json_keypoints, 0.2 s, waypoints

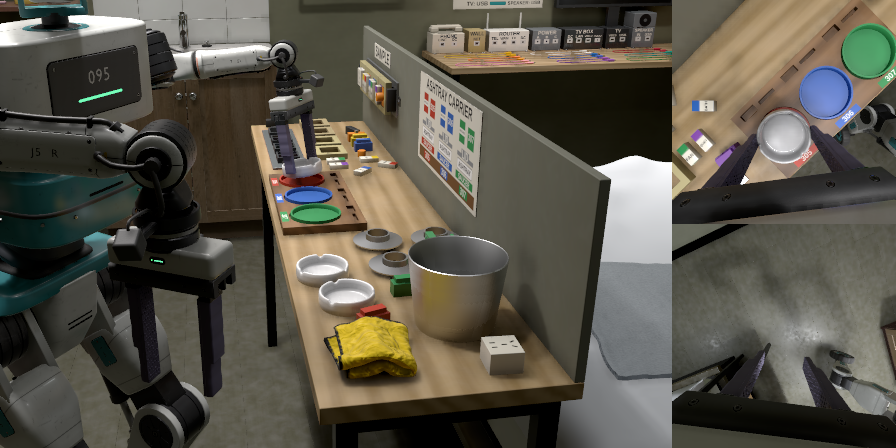R 549 -347 128, 0 0 -100, -100 -9 0, 70. L 172 617 64, 15 0 -99, 0 -100 0, 95. Base. Camera 1042 -943 606, -42 83 -36, 90 45 0
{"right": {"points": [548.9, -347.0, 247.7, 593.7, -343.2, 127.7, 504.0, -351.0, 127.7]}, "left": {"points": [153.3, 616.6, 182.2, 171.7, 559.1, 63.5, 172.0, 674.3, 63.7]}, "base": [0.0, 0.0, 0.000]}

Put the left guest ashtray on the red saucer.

{"right": {"points": [548.8, -347.1, 247.7, 593.7, -343.1, 127.8, 504.0, -351.1, 127.7]}, "left": {"points": [153.2, 616.1, 180.5, 171.6, 563.6, 61.8, 171.9, 668.9, 62.0]}}
